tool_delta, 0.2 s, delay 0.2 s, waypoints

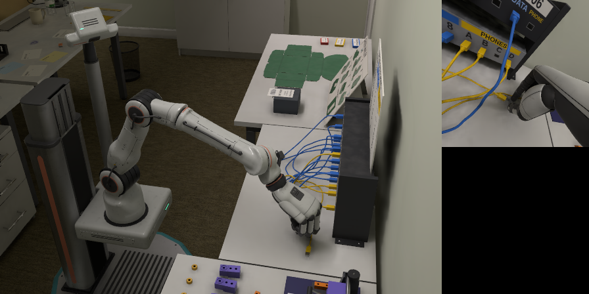R 227 1119 1199, 5 100 3, 86 -3 -51, 0, tips 22 52 176, 23 81 178, 9 62 105, -14 57 94, -30 56 85. Base. Camera 1144, -2 55 83, 100 3 0

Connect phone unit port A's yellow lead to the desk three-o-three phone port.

R500499507t501501499i500500500m500500500r500500500l500500500 B500500500
